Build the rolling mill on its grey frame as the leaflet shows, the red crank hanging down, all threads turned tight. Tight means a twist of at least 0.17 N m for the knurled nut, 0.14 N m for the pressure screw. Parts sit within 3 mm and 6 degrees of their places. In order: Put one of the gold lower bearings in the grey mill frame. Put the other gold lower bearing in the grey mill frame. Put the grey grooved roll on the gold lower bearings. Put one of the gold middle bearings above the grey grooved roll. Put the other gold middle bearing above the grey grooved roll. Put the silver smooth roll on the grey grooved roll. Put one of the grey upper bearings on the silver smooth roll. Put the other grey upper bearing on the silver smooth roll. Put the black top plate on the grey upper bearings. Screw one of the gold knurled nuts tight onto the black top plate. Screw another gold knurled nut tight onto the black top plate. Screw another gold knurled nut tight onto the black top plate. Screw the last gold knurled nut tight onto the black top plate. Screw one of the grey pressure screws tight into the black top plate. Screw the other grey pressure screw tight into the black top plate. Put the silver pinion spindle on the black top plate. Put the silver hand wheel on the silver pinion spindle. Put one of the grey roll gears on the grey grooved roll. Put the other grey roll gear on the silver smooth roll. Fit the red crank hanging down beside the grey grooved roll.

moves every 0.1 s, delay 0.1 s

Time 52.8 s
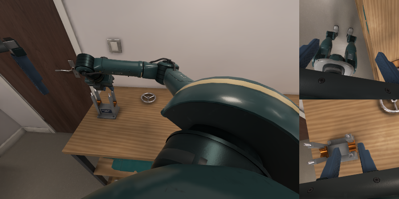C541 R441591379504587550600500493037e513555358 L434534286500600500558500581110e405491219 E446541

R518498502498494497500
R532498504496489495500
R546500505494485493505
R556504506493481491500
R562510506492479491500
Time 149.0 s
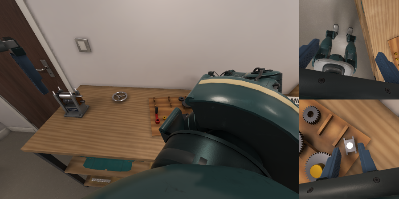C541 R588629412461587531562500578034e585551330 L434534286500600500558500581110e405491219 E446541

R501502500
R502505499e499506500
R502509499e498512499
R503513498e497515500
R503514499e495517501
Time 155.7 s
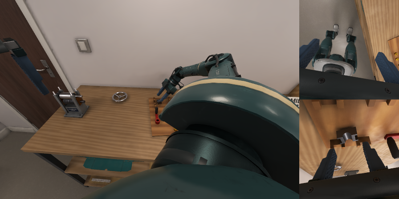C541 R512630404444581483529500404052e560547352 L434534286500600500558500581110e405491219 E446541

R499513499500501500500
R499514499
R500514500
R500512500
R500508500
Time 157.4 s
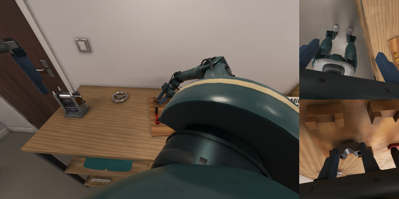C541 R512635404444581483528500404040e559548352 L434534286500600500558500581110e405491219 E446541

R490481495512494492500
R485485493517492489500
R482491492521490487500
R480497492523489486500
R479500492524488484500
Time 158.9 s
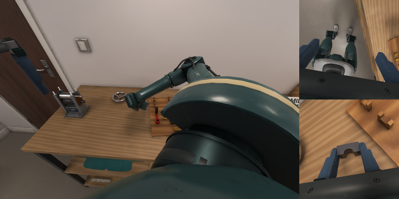C541 R480633390518569570593511466040e531555358 L434534286500600500558500581110e405491219 E446541

R491505495507496489500
R495503498503498494500
hold
hold
hold
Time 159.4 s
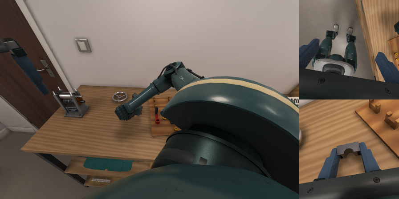C541 R477634389524559577596500471040e523557358 L434534286500600500558500581110e405491219 E446541

R500500500501500500500
hold
hold
R500500500
R500502500
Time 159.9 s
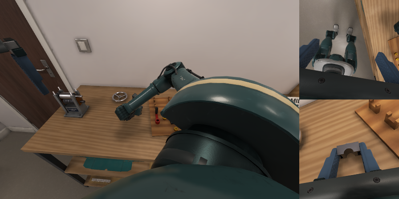C541 R477634389524558578596500471040e523558358 L434534286500600500558500581110e405491219 E446541

R500504500
R500504500500499500500
R500504500
R500505500
R500505500
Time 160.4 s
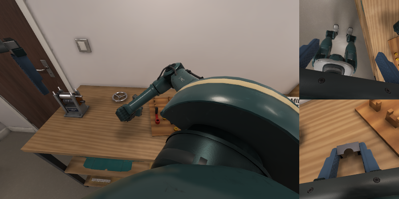C541 R477637389523558578596500471040e522559358 L434534286500600500558500581110e405491219 E446541

R500505500
R500505500
R500505500
R500505500
R500505500
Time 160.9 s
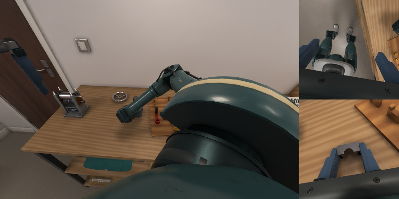C541 R477640389523558578596500471040e521560357 L434534286500600500558500581110e405491219 E446541

R500505499
R500500500
hold
hold
hold
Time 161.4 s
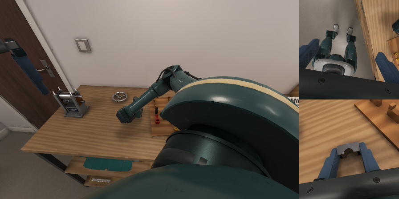C541 R477640389523558578596500471040e522560357 L434534286500600500558500581110e405491219 E446541

hold
hold
R500500499500500500512
hold
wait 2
R500499500
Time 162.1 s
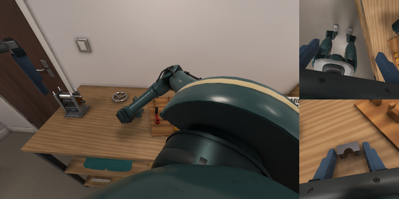C541 R477640389523558578596500471052e522560357 L434534286500600500558500581110e405491219 E446541

R500496500
R500492501
R500488500
R501485500
R500483500
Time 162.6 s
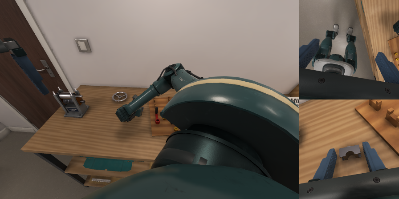C541 R477635389523558578596500472052e524558358 L434534286500600500558500581110e405491219 E446541

R500484500
R500489500
R500494500
R500497500
hold
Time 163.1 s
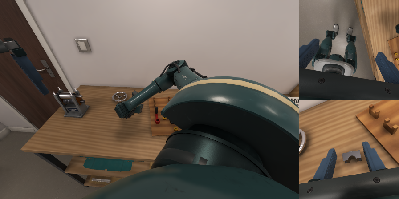C541 R477630389523558578596500472052e526556359 L434534286500600500558500581110e405491219 E446541

hold
R500501501496500501500
R500502501491500503500
R501503501484500505500
R501504500478500506500
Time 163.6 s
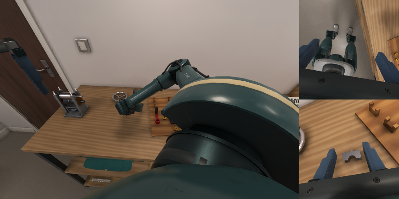C541 R477630389521569569596500471052e530554359 L434534286500600500558500581110e405491219 E446541

R500504500472500508500
R499503500468500510500
R500502499466500511500
R500501498466500511500
R499500498466500510500
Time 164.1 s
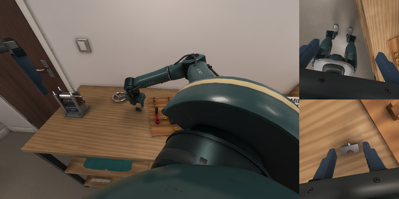C541 R477632389506598519596500471052e540549358 L434534286500600500558500581110e405491219 E446541

R499499498467500510500
R498498497470499510500e487504502
R499498497475499508500
R499497498482500506500
R499498499488500504500
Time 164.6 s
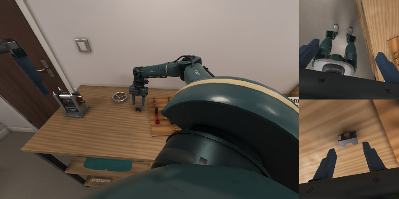C541 R477631388491595469596500471052e534552359 L434534286500600500558500581110e405491219 E446541

R500499500494500502500
hold
hold
hold
R500502500
R501505499501499499500
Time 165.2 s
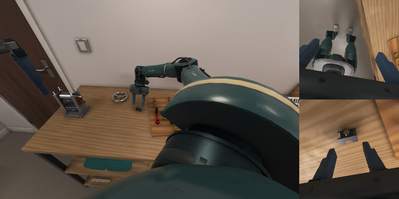C541 R477631388489593464596500471052e533553359 L434534286500600500558500581110e405491219 E446541

R501508499
R501510499502500499500
R500513500
R500515500
R500514500
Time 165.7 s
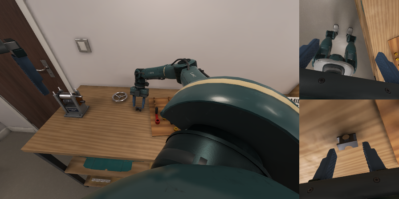C541 R477636388491593466596499472052e531555358 L434534286500600500558500581110e405491219 E446541

R500512500
R500508500
R500505500
R500503500
hold
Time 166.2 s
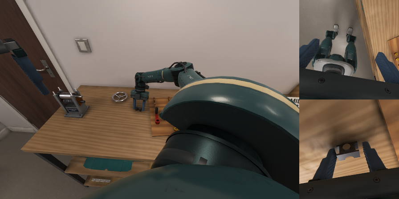C541 R477641388491593466596499472052e530557358 L434534286500600500558500581110e405491219 E446541

hold
R500500500500500500477
hold
hold
hold
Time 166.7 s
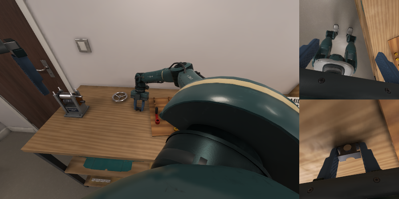C541 R477641388491593466596499472040e530557358 L434534286500600500558500581110e405491219 E446541

hold
hold
R500495500501500500500
R500489500503500499500
R500485500508500497500
R501485501515500495500
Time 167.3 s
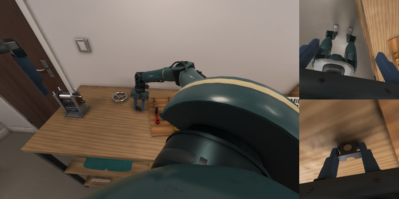C541 R477639388492595469596499472040e533554358 L434534286500600500558500581110e405491219 E446541

R501488502524500492500
R501492502530500490500
R500496502534500489500
R500498503536500489500
R500499503537500489500
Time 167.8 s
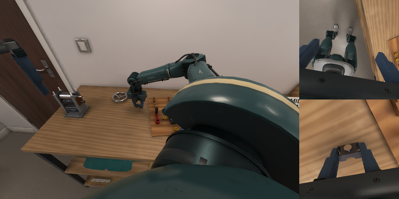C541 R478634389508598521596498471040e538549359 L434534286500600500558500581110e405491219 E446541

R500500503537500490500
R499501502533500491500e473513501
R499502501527500493500
R500503501518501495500
R500503500510501497500
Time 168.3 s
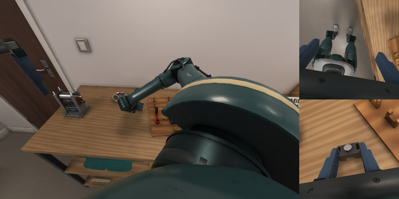C541 R478635389522567571596500471040e526555359 L434534286500600500558500581110e405491219 E446541

R500501500504500498500
hold
R500500500500500500500
hold
hold
R500502500
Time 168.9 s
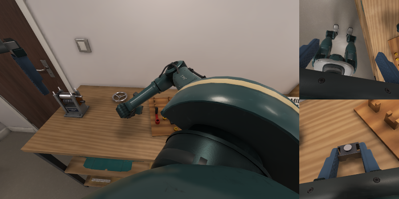C541 R477635390523562575596500470040e525556358 L434534286500600500558500581110e405491219 E446541

R500504500
R500504500
R500504501500499501500
R500505500
R500505500
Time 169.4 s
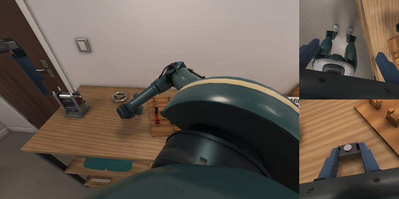C541 R477638390522563575596500471040e524557358 L434534286500600500558500581110e405491219 E446541

R500505500
R500505500
R500505500
R500505500
R500505500
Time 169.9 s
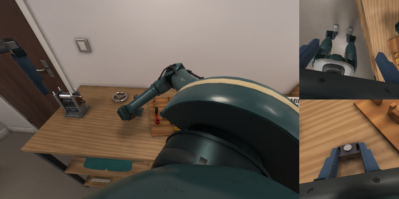C541 R477640390522563575596500471040e523559358 L434534286500600500558500581110e405491219 E446541

R500500500
hold
R500500500
hold
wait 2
R500500500500500500512
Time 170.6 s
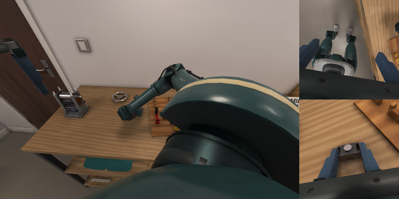C541 R477640390522563575596500471040e523559358 L434534286500600500558500581110e405491219 E446541

hold
hold
hold
hold
R500498499
R500495499
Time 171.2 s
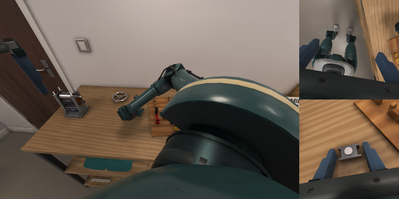C541 R477640390522563575596500471052e524559358 L434534286500600500558500581110e405491219 E446541

R500490500
R500486501
R500484500
R500484500
R500487500
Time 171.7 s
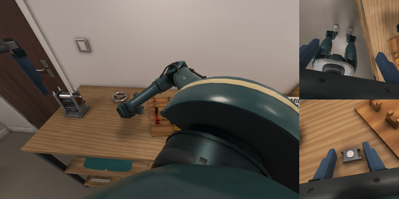C541 R477634389522563575596500471052e526556359 L434534286500600500558500581110e405491219 E446541

R500491501
R500495500
hold
hold
R500493500498497499497
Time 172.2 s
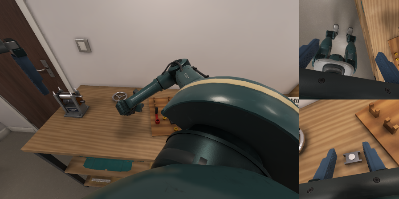C541 R477630390522563575596501471052e527554359 L434534286500600500558500581110e405491219 E446541

R501485500495493498500
R502481500490486496497
R502481499487479495493
R502487499486472495500
R502496499485468495497
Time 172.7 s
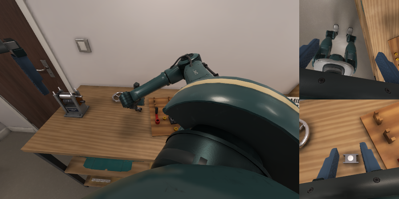C541 R478622389508573568600492497042e543547358 L434534286500600500558500581110e405491219 E446541

R502503499486465496500
R502507499489464498500
R502509498492463500500
R502509498494463502500
R502508498496465503500
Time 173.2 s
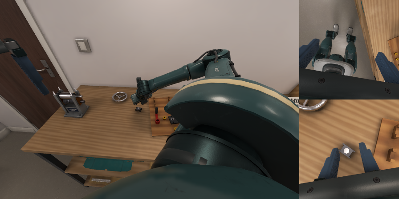C541 R479625388474586544579493561039e561543351 L434534286500600500558500581110e405491219 E446541

R502507497498468504497
R502507498500472505497
R502509498501476505500
R501509498501480504500
R500507499501487503500
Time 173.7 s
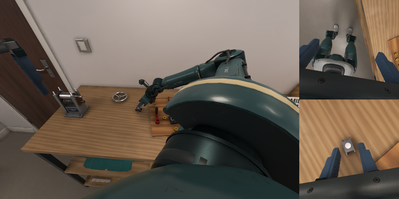C541 R480629387449583521538499593036e566543349 L434534286500600500558500581110e405491219 E446541

R500506500500493501500
hold
R500501499500499500500
hold
hold
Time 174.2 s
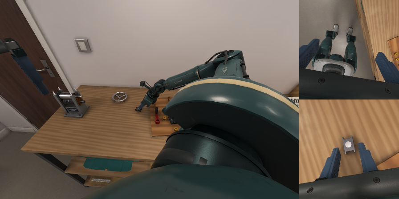C541 R481631387446582517529500596036e565543349 L434534286500600500558500581110e405491219 E446541

R500502500
R500505499
R500510499
R501513499
R501515499
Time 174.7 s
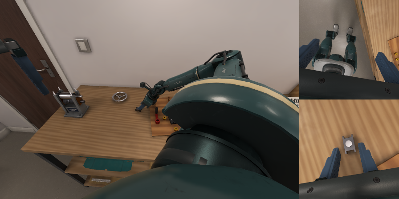C541 R481634387446582517529500596036e563544350 L434534286500600500558500581110e405491219 E446541

R500514500
R500511500
R500506500
hold
R500501500
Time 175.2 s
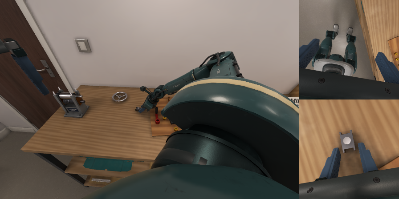C541 R481640387446582517529500596036e561545351 L434534286500600500558500581110e405491219 E446541

R500500500500500500473
R500500500
hold
hold
hold
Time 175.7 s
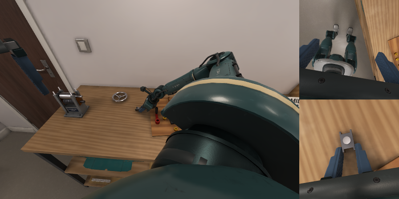C541 R481640387446582517529500596024e561545351 L434534286500600500558500581110e405491219 E446541

hold
R500495500
R499488500499501500500
R494480498498505499500
R489473496498510498500
R484470495498516497500
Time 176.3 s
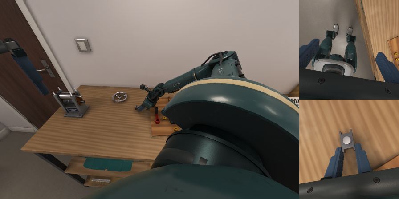C541 R479634386448583518534501594024e563543350 L434534286500600500558500581110e405491219 E446541

R480468495497520496500
R475467494496526496500e483495509 Le500500500
R470465492497531496500
R467462492499535496500
R468464490500536497500
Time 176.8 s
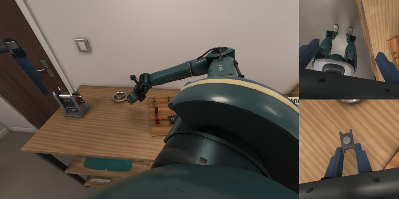C541 R466615383467588534572501569024e552541355 L434534286500600500558500581110e405491219 E446541

R467463490502536500500
R468463490504535501500
R470465491505532501500
R474470492505528501500e447486501
R480477494505522501500e460489499
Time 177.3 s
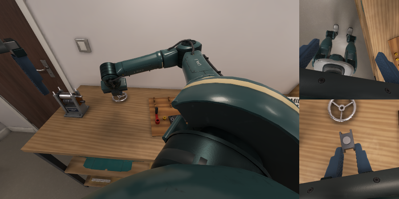C541 R449596378495585552599499513024e523535360 L434534286500600500558500581110e405491219 E446541

R487483496504515501500e474495498
R493492497502508501500e485496498
R498498499
hold
hold
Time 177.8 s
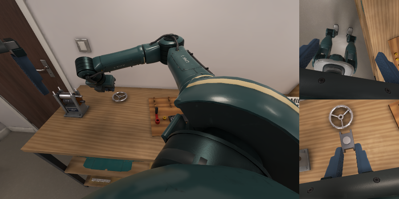C541 R444590376504582556600500493024e515534359 L434534286500600500558500581110e405491219 E446541

hold
R500500500 B503502500
B512507500
B523514500
B535520501
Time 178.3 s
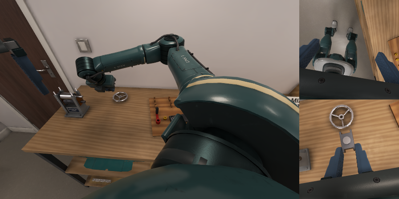C541 R444590376503583556600500493024e512534360 L434534286500600500558500581110e402491219 E446541

B543526501
B549529501
B553531501
B554532501
B551531501
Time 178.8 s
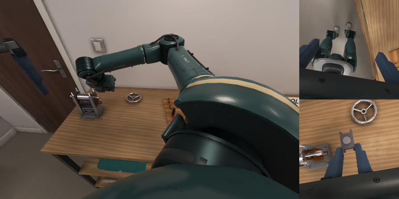C541 R444590376504583556600500493024e511534360 L434534286500600500558500581110e401491219 E446541

B546527500
B539523500
B529518501
B518511501
B507504500
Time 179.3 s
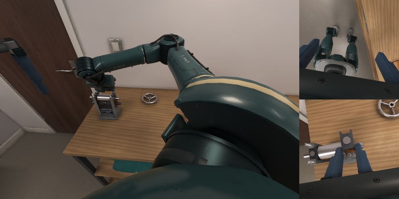C541 R444590376504583556600499493024e515534359 L434534286501600500558500581110e405491219 E446541

hold
hold
hold
hold
hold
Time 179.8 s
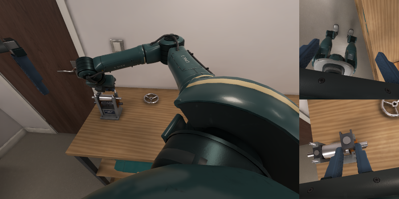C541 R444590376504583556600500493024e515534359 L434534286500600500558500581110e405491219 E446541

hold
hold
hold
R501501499
R503502499
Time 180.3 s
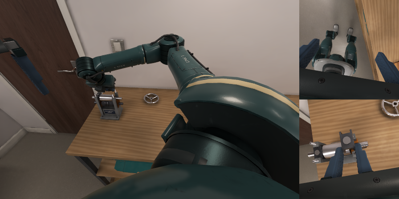C541 R444590376504583556600500493024e515534359 L434534286500600500558500581110e405491219 E446541

R504505499501501500500
R504508498
R503511498501501499500
R502511499
R501510499
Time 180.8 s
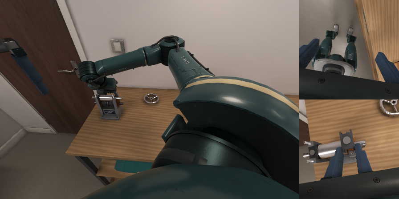C541 R446594375505582557600499492024e515536360 L434534286500600500558500581110e405491219 E446541

R501507500
R500503500
hold
hold
R500500500
R500501500
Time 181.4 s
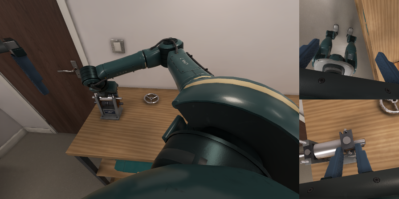C541 R446597375505582557600499492024e515536360 L434534286500600500558500581110e405491219 E446541

R500502500
R500504500
R500505500
R500505500
R500505500
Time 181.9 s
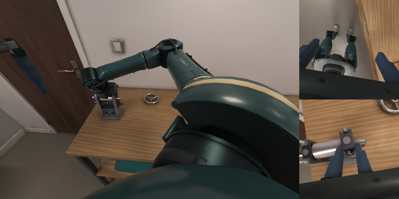C541 R446599375505582557600499492024e515537360 L434534286500600500558500581110e405491219 E446541

R500505500
R500505500499500501500
R500505500
R500504500
R500504500
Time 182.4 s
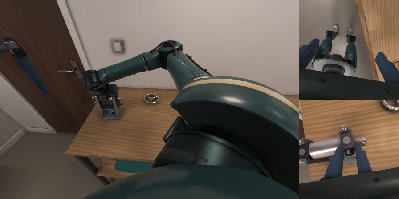C541 R446602375505582556600500492024e515539360 L434534286500600500558500581110e405491219 E446541

R500505500
R500505500
R500505500
R500505499
R500505499
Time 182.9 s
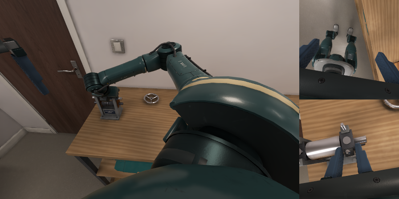C541 R446604375505582556600500492024e514540360 L434534286500600500558500581110e405491219 E446541

R500505500
R500506500
R500500500500500500500
hold
hold
